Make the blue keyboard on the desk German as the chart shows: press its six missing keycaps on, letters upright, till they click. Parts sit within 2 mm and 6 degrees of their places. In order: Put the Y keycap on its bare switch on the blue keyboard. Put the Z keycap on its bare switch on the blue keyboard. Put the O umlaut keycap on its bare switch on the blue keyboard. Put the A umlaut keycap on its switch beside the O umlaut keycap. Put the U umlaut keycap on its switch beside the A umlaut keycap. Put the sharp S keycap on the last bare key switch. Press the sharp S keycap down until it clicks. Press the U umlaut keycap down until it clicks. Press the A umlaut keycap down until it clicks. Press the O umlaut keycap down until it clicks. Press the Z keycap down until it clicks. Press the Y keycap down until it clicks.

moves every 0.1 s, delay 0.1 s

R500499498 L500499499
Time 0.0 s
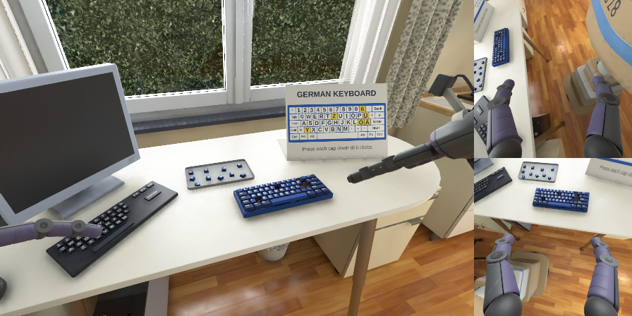C532 R568553329466579552590511542126t500426646i500574647e635517270 L459559282571568518510516402126t500575646i500426647e375540239 E479532

E509502
E530506
E562513
R499498499 E595520
L499499498 E622526
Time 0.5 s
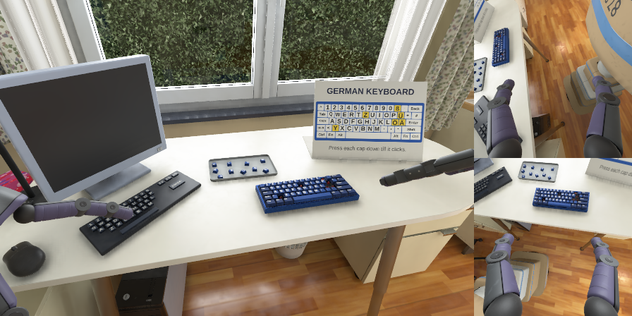C534 R588552314478579557597511522126t500426646i500574647e641516242 L472558291574568503489516402126t500575646i500426647e380539267 E491534

E641530
E648531
E642530
E625527
E596520
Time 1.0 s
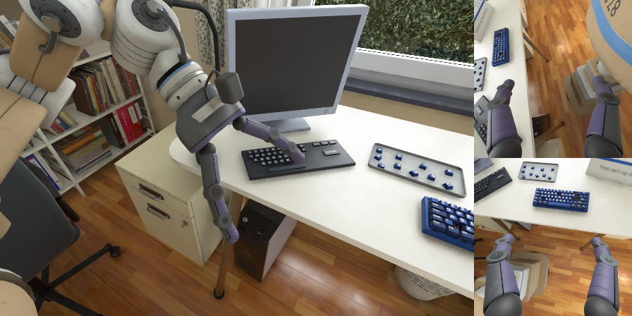C543 R624548235523579557586511450126t500426646i500574647e614512146 L523555298556568452425516436126t500575646i500426647e440536342 E534543

E561513
hold
hold
hold
hold
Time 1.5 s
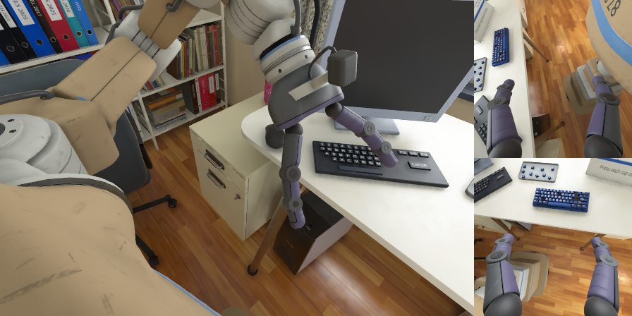C546 R623548210535579551574511433126t500426646i500574647e594511125 L537554293544568441413516453126t500575646i500426647e466535354 E546546

hold
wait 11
B503498496
B508494487
B516489476
B522485466
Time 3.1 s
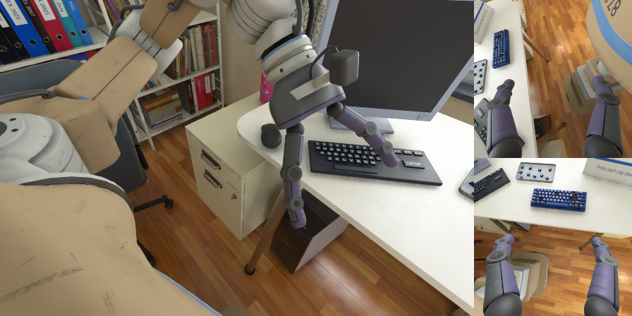C546 R623547211535579551574511433126t500426646i500574647e595511125 L538554293544568441413516453126t500575646i500426647e467535354 E546546

B528480457
B534475447
B538472441
B542469435
B545466430
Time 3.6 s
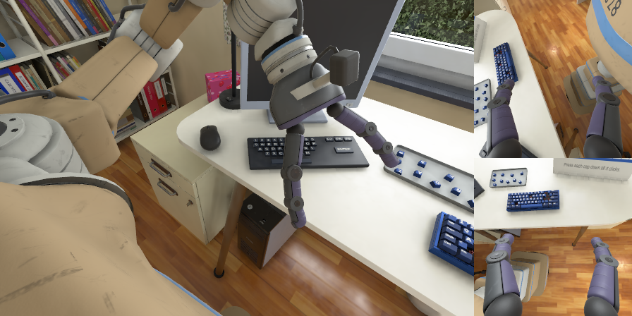C546 R623547210535579551574511433126t500426646i500574647e594511125 L538554293544568441413516453126t500575646i500426647e466535354 E546546

B546465427
B546465427
B544466429
R497498498 B544467431
B541470435
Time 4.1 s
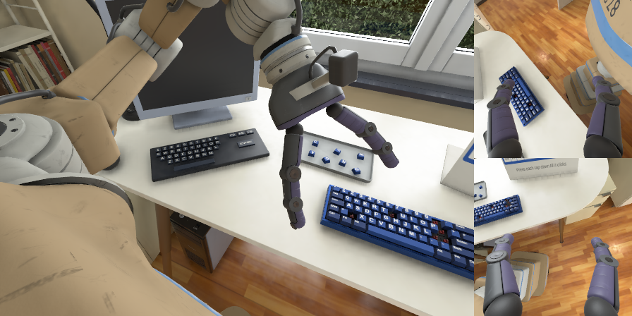C546 R623547210535579551574511433126t500426646i500574647e594512125 L537554292544568441413516453126t500575646i500426647e466535354 E546546

B537473442
B533476449
B528480458
B520485469
B514490478
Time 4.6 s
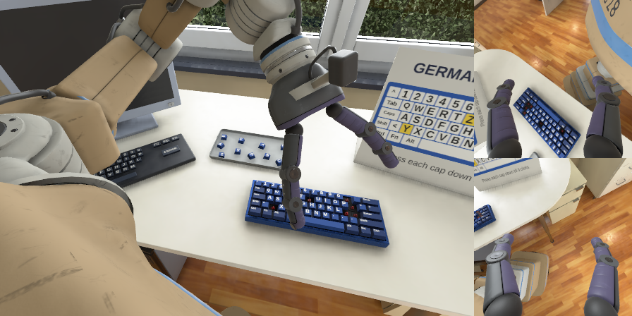C546 R622548210534579551574511433126t500426646i500574647e593512126 L537554292544568441413515453126t500575646i500426647e462535353 E546546

B507495489
hold
hold
hold
hold
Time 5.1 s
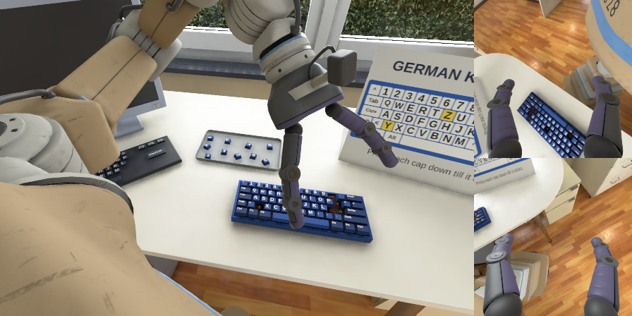C546 R623547210535579551574511433126t500426646i500574647e594511125 L537554293544568441413516453126t500575646i500426647e466535354 E546546

hold
hold
hold
L496501499504504497500t500492500i500509500e497495500
L494503499510509494500t500488500i500512500e494487499
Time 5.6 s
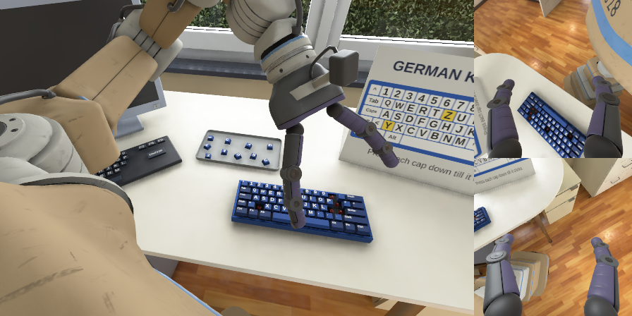C546 R623548210535579551574511433126t500426646i500574647e594512125 L537554293544568441413516454126t500574646i500426647e466535354 E546546

L492506499515514491500t500489500i500511500e491481499
L490509500519518490500t500491500i500511500e490477499
L488509502523523488500t500493500i500511500e494477498
L487511503525525487500t500495500i500511500e495480497
L487512505525527487500t500495500i500511500e496482496
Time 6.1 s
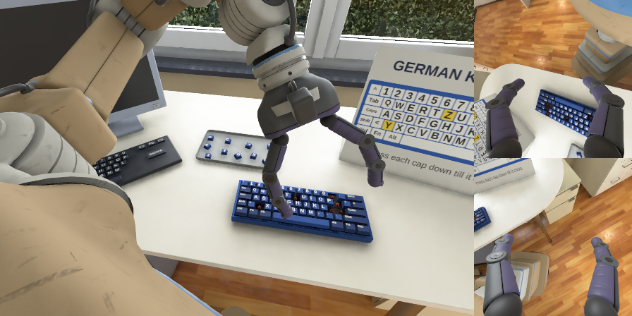C546 R623547210535579551574511433126t500426646i500574647e594512125 L533559293540578452410543493096t500558646i500445647e462526354 E546546

L487512507525528488500t500494499i500511497e494482496
L488511509525528490500t500493499i500511493e498483496
L488510510525528491500t500492500i500512488e497483496
L489510512524529491500t500492498i500512486e496484494
L489510514524530492500t500492495i500511490e494485495
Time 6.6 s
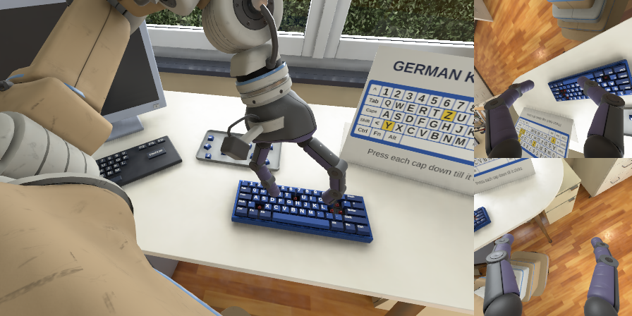C546 R623548210535579551574511433126t500426646i500574647e594511125 L526567299537589472438546564064t500546646i500466636e458514351 E546546

L491508517525531493500t500492492i500511495e495485495
L494505519524530494500t500490490i500510499e494484494
L495504521524531494500t500488489i500512500e492485493
L496504523524532495500t500490492i500505500e493488494
L496505524523532497500t500493496i500505500e495491495
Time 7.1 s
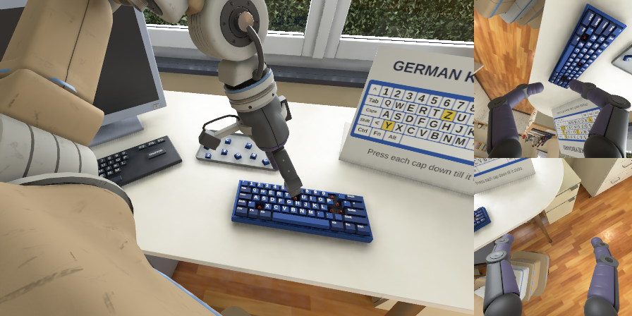C546 R623548210535579551574511433126t500426646i500574647e594511125 L524571309538592490486517598035t500531633i500480631e454508349 E546546

L495506524523532499500t500495499i500503500e495493496
L493508524522532501500t500496500e495495497
L491510524522532502500t500492500e494496498
L490512524521533504500e495497499
L488515523521534506500e495498500
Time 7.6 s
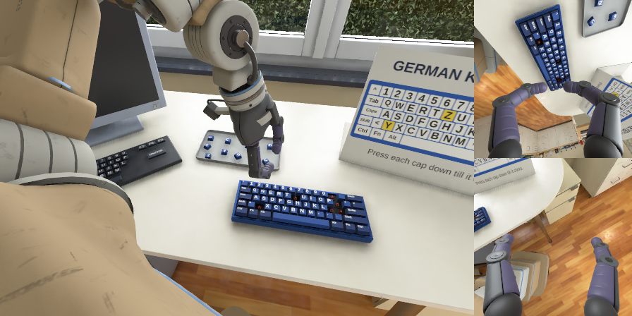C546 R623548210535579551574511433126t500426646i500574647e594512125 L521576323536593505544478587022t500522630i500483631e451505347 E546546

L486517523520534507500t500496500e496503501
L484518523519534508500t500500499i500503499e495502500
L483519523517534510500t500497497i500508496e496504501
L483521526517534512500t500499499i500502499e497508504
L482522533517534513500t500499501i500498501
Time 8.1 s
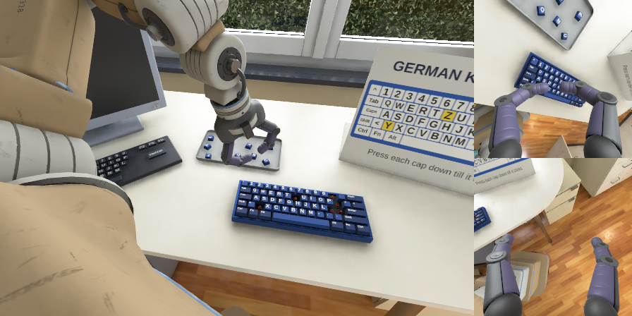C546 R623548210535579551574511433126t500426646i500574647e594511125 L512587338527595518591469526012t500517628i500488629e447507348 E546546

L481522537516532514500
L481520535514528514500
L482516528512522512500
L485511521509517509500
L489507514506511507500
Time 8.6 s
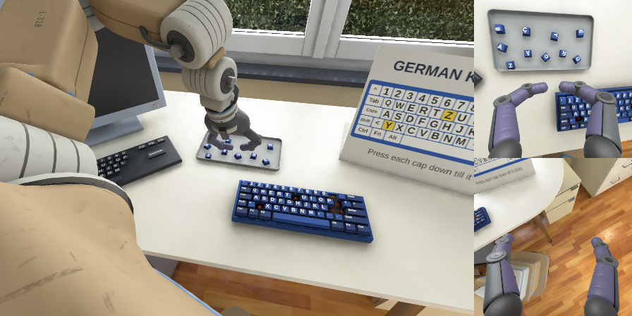C546 R623547210535579551574511433126t500426646i500574647e594511125 L504597354517594528597489478016t500517630i500485631e445514350 E546546

L494503507503506504500
L498500502
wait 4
L499498499
L499498498
hold
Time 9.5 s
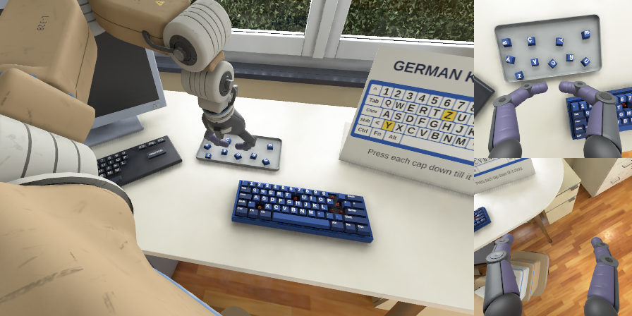C546 R623547210535579551574511433126t500426646i500574647e594511125 L502598357515594530595494471016t500517630i500485631e444516350 E546546

hold
hold
L503500506
L507502514
L512504521501502501500
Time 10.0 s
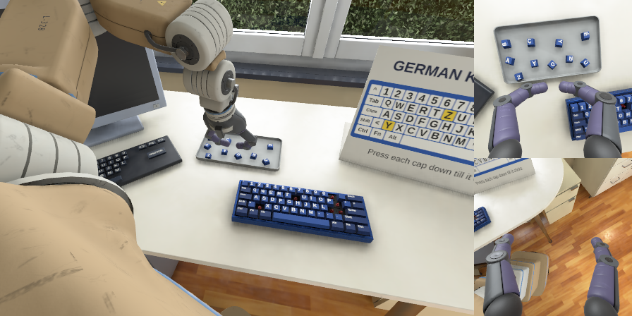C546 R623547210535579551574511433126t500426646i500574647e594511125 L503599359515594530595494471016t500517630i500485631e444516350 E546546

L515505527502504502500e513502503
L517508532502505502500e516503503
L518511533501505502500e519504503
L513516525501505502500
L508520515502504501500
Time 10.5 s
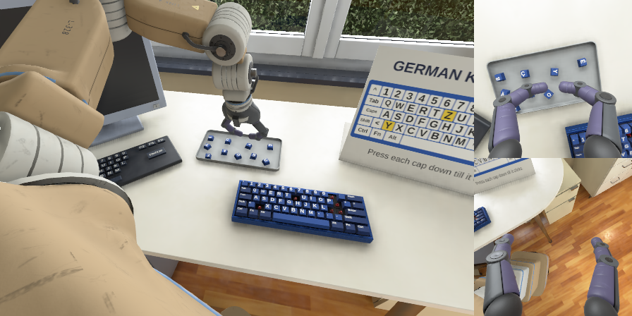C546 R623548210535579551574511433126t500426646i500574647e594512125 L512605375513594531593499463016t500517630i500484631e454519352 E546546

L503519506
L500514502501501500500
L499506500
hold
hold
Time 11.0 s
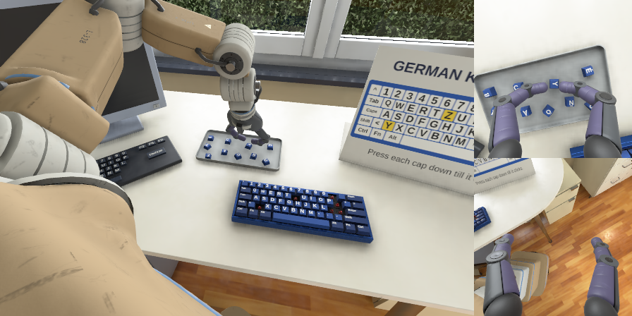C546 R623547210535579551574511433126t500426646i500574647e594512125 L513612377513594532592500461016t500517630i500484631e456522353 E546546

L499499499
L499500499
L499503499500502500500
L499507499500504499500
L499507499500503499500
L499504499
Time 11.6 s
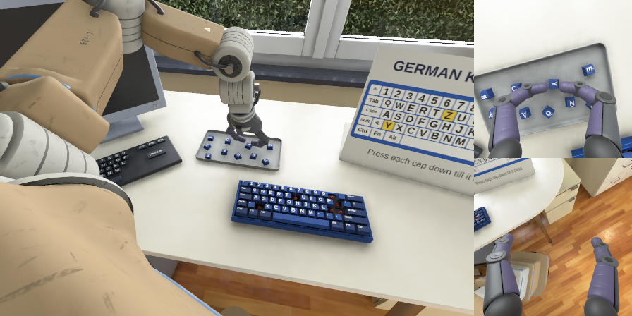C546 R623548210535579551574511433126t500426646i500574647e594512125 L513614377515594531591500458016t500517630i500484631e455523353 E546546

hold
hold
hold
Lt500495500i500505500
hold
Lt500495500i500505500
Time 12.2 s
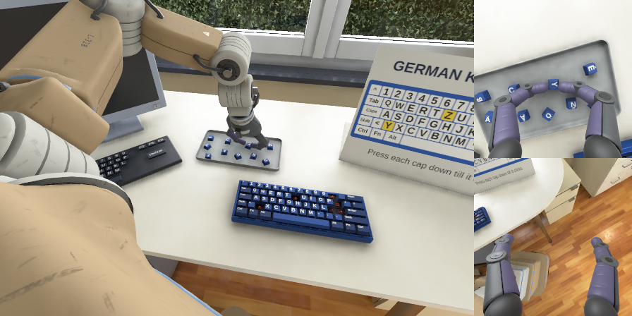C546 R623548210535579551574511433126t500426646i500574647e594512125 L513615376515594531590500457010t500514630i500487631e455524353 E546546

Lt500499500
Lt500499498i500504497
L499500500i500505497
L499495499499499500500t500497498i500506497
L500486498499496500500i500505498
L500478495498490500500
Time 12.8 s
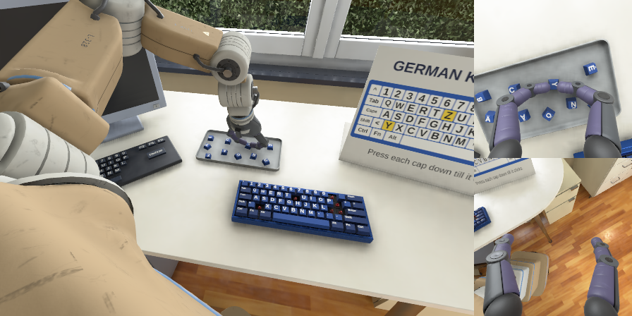C546 R623548210535579551574511433126t500426646i500574647e594512125 L513614376515594530591499458009t500514630i500488631e455524353 E546546

L501473491495482499500
L501475483494476498500
L502479474494472496500
L502485467494469495500e512486496
L502492463493468494500e513486495
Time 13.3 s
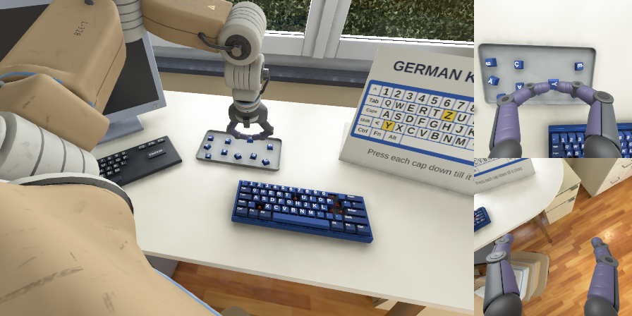C546 R623548210535579551574511433126t500426646i500574647e594512125 L514603369509596527599494491009t500514630i500488631e458517352 E546546

L502497463494469494500e515486494
L502499463494468495500e516489495
L502499461494467497500e522488493
L503499462495468500500e529487490
L503498463495468504500e536488487
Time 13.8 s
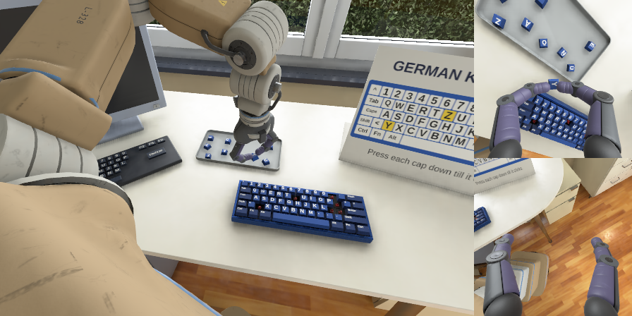C546 R623547210535579551574511433126t500426646i500574647e594511125 L515601349504598520586487549009t500514630i500488631e467510349 E546546

L503499464496468508500e542487482
L503500466497469511500e545492480
L503501467499470512500e545497477
L502504469500472512500e540500478
L501507475501476509500e531506483
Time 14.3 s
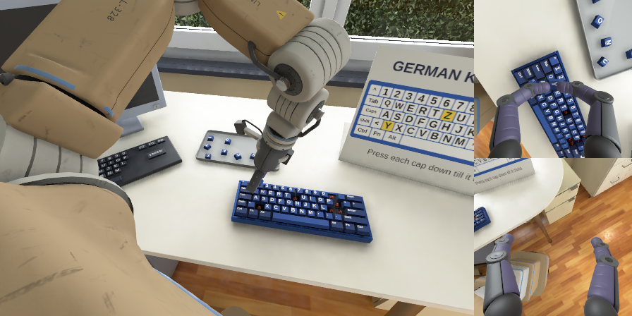C546 R623548210535579551574511433126t500426646i500574647e594511125 L517601330479597512546499589009t500514630i500488631e488505339 E546546

L501508482502482506500
L500510489501489503500
L499509495501494501500
hold
hold
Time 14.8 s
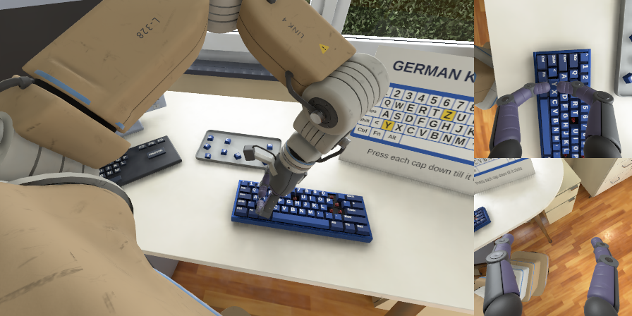C546 R623547210535579551574511433126t500426646i500574647e593511125 L517606321466594506518500598009t500514630i500488631e499509334 E546546

hold
L499499499
hold
L498503499499500500500
L498507499
L499508499
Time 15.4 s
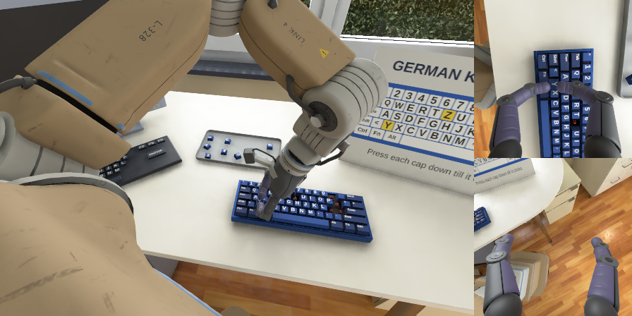C546 R623548210535579551574511433126t500426646i500574647e594511125 L517607321466594506518500598009t500514630i500488631e499510334 E546546

L499505500
L499502500
L498500500500500500500
hold
hold
L499499500
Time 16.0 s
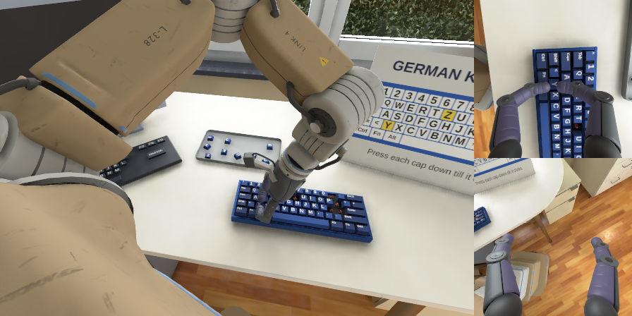C546 R623548210535579551574511433126t500426646i500574647e594511125 L517610321466594506518501598009t500514630i500488631e500512334 E546546

hold
Lt500498499i500503499
Lt500500499i500501500
Lt500502500i500498500
Lt500504500i500496500
hold
Lt500501500i500497500
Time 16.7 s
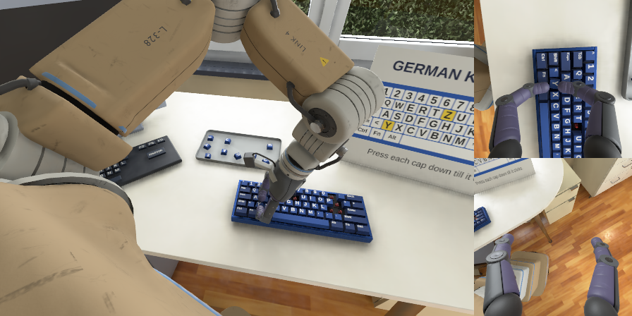C546 R623548210535579551574511433126t500426646i500574647e594511125 L517610321466594506518501598014t500516630i500486631e500512334 E546546

Li500498500
Li500498500
L498495501500501500500
L496486502500503499500
L492481507499509497500
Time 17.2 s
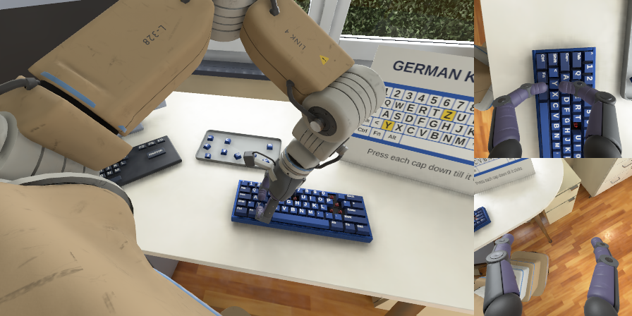C546 R623548210535579551574511433126t500426646i500574647e593511125 L516607321467594506520500598017t500517630i500483631e499510334 E546546

L487481515498516494500i500501500
L481485523498522491500
L476490528499525489500
L474494530501527488500
L473498531502528490500e443499516
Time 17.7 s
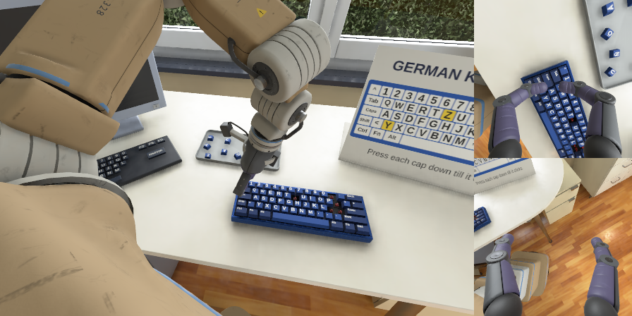C546 R623547210534579551574511433126t500426646i500574647e594511125 L508601332485598513553497585016t500517630i500484631e482503341 E546546

L473499532503529494500
L473499534504530499500
L473499534505529503500
L473499534506529506500
L473501534507529508500
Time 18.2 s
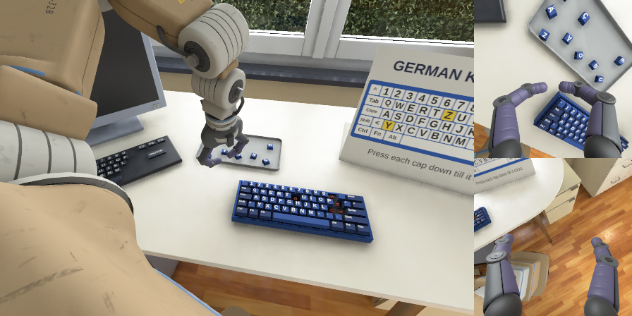C546 R623547210535579551574511433126t500426646i500574647e594512125 L495601350499598522589491545016t500517630i500484631e454506348 E546546

L474506532507529508500e474512501
L478511528506527507500e475517502
L484517520506523505500e479525504
L489519512505517503500e484525504
L494516505503511501500e491519502
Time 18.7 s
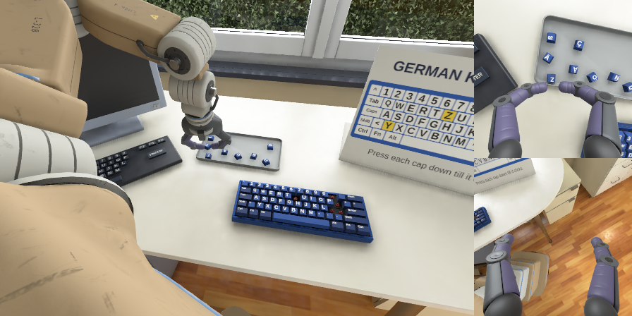C546 R623548210535579551574511433126t500426646i500574647e594512125 L484608366501594533600500497016t500517630i500484631e437518349 E546546

L498510501502506500500e496514502
L500504499501502500500
L500500499
hold
hold
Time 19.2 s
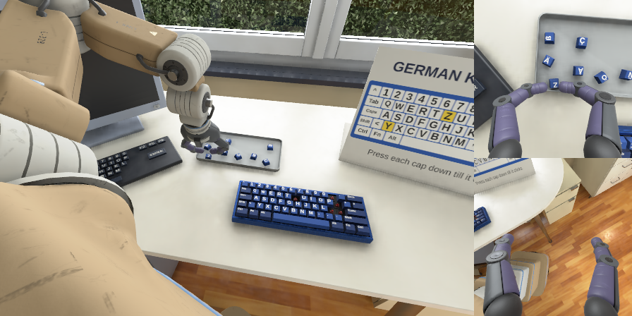C546 R623548210535579551574511433126t500426646i500574647e594512125 L484612366503594534600500491016t500517630i500484631e436522350 E546546

L499503499500498500500
L500508499500497500500
L500508499
L500505499
L499502499
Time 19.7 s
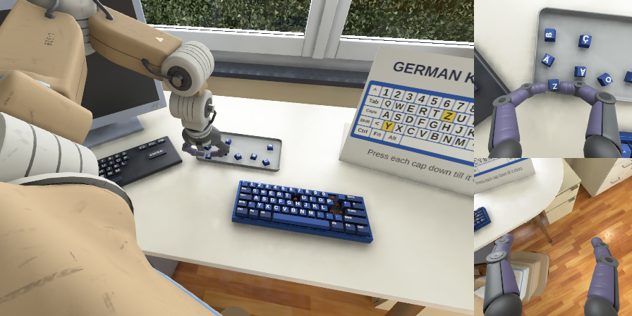C546 R623548210535579551574511433126t500426646i500574647e594512125 L484615366502594534600500494016t500517630i500484631e438523351 E546546

hold
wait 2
Lt500495500i500506500
hold
hold
Lt500501499i500502499
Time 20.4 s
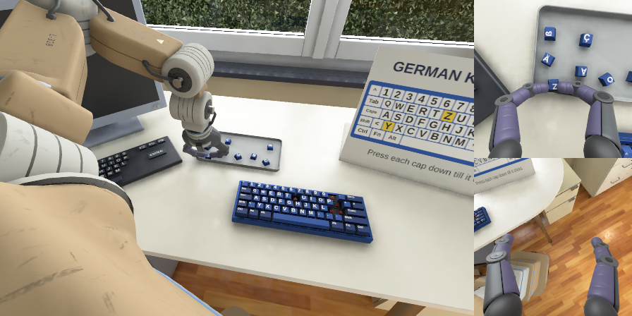C546 R623548210535579551574511433126t500426646i500574647e594512125 L484615366502594534600500494010t500513630i500487631e438523351 E546546

Lt500499498i500505497
Lt500498498
L500494500500498499500
L500486499499496498500
L502481497497490497500
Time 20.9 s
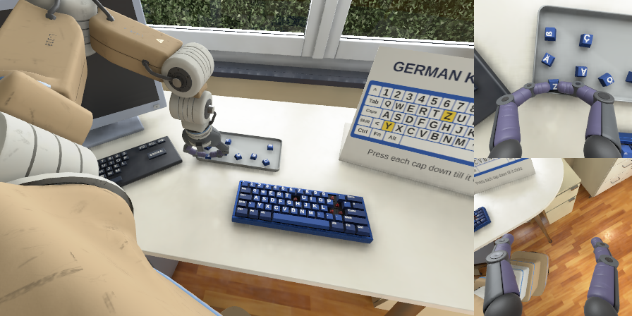C546 R623548210535579551574511433126t500426646i500574647e594512125 L484615366502594534600500495010t500514630i500488631e437523351 E546546

L504480496495483495500
L509479494494476493500
L513480491493471491500
L517483488493470490500
L519488486494470491500
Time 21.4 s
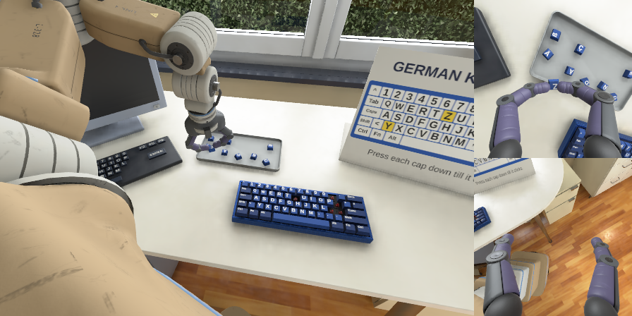C546 R623548210535579551574511433126t500426646i500574647e594512125 L489604363503597525593488536010t500514630i500488631e439518350 E546546

L520492484495469491500
L521495484495468490500
L521497484495469490500
L521499484495469490500
L522499483495468490500e518495500
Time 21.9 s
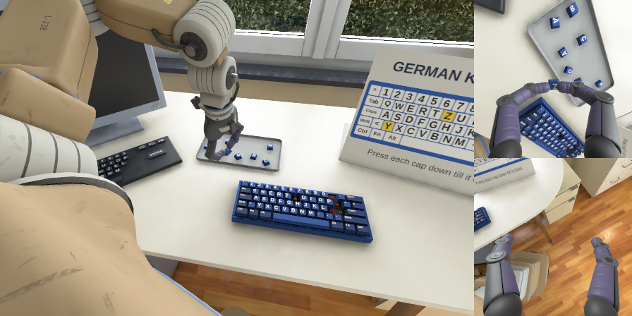C546 R623548210535579551574511433126t500426646i500574647e594512125 L500601354507598519556481581010t500514630i500488631e447515351 E546546

L522499483495468491500
L521499484494468492500
L521499484493468493500
L521498485492469495500
L521499484490469497500
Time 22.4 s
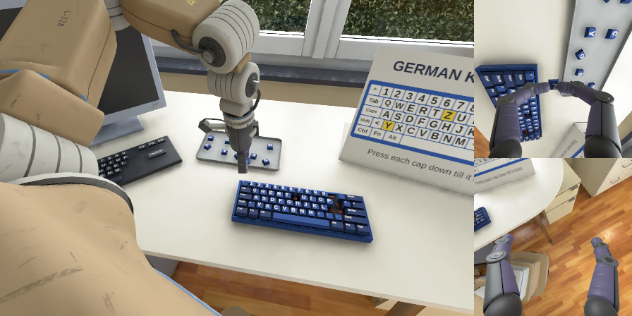C546 R623548210535579551574511433126t500426646i500574647e594511125 L511601346511598515504485599010t500514630i500488631e456513351 E546546

L521499485489469499500
L521499486488470502500e526499497
L521498486487471503500e525499496
L521499486486470505500
L520499487487471507500
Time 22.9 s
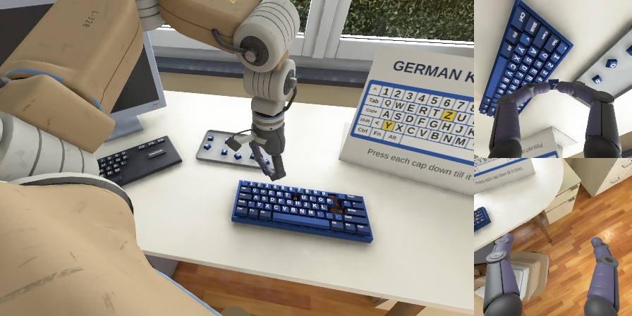C546 R623548210535579551574511433126t500426646i500574647e594511125 L523601338506600499449504586010t500514630i500488631e469513349 E546546

L519501487487472508500
L519502486487471509500e529506492
L519504486488471510500e530505490
L517505488490474510500
L514507491492477509500
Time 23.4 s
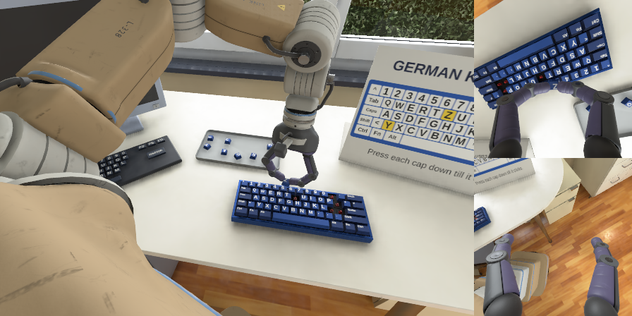C546 R623547210535579551574511433126t500426646i500574647e594511125 L534602330496597476411507545010t500514630i500488631e484516346 E546546

L509509494495483506500
L504510496498489504500
L501507497499495502500
L500503499
hold
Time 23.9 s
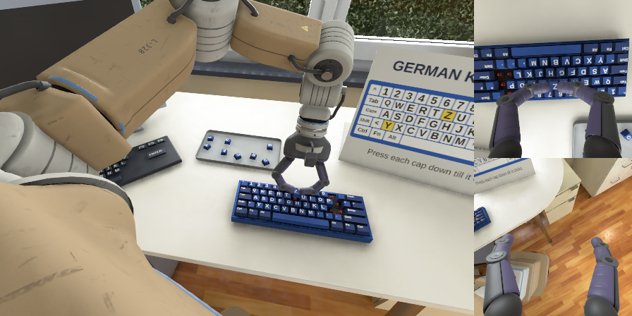C546 R623548210535579551574511433126t500426646i500574647e594512125 L539607326493594466402499518010t500514630i500488631e492522344 E546546

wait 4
L498499500
hold
hold
L498502500500499500500
L499505499500499499500
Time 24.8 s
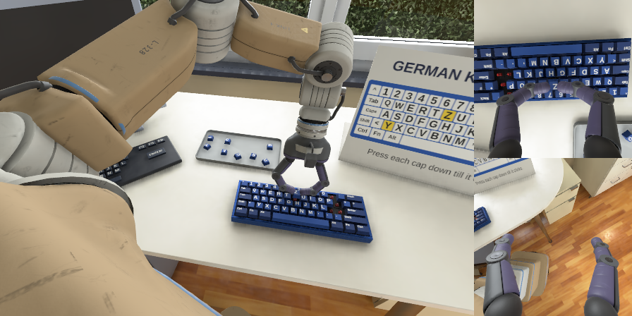C546 R623548210535579551574511433126t500426646i500574647e594512125 L539608327493594466402499518010t500514630i500488631e492523344 E546546

L499505499
L499504500
hold
hold
hold
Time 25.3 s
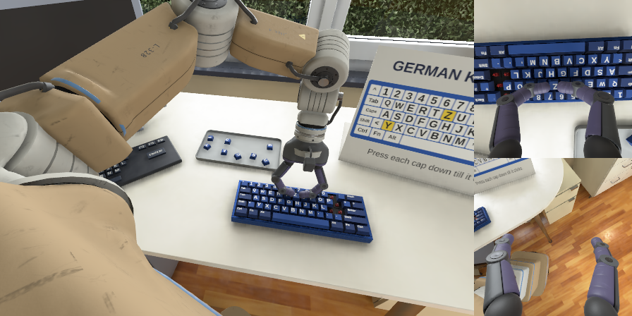C546 R623548210535579551574511433126t500426646i500574647e594512125 L539610326494594466402500518010t500514630i500488631e491524344 E546546

Lt500498499i500502499
Lt500501500i500501500
Lt500502500i500498500
Lt500503500i500496500
Lt500502500
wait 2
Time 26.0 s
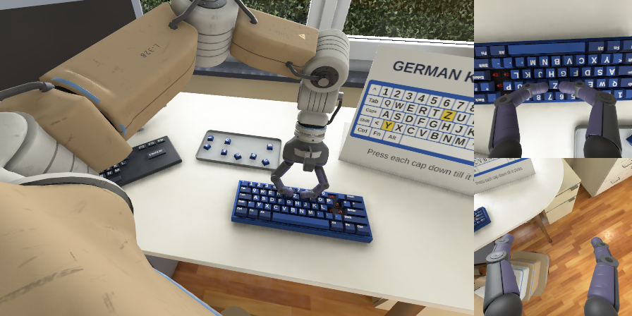C546 R623548210535579551574511433126t500426646i500574647e594512125 L539610326494594466402500518016t500517630i500485631e491524344 E546546

hold
L498495500500501500500
L497488501501504499500
L494483504503510497500
L491482507505517494500
L488485511507523492500
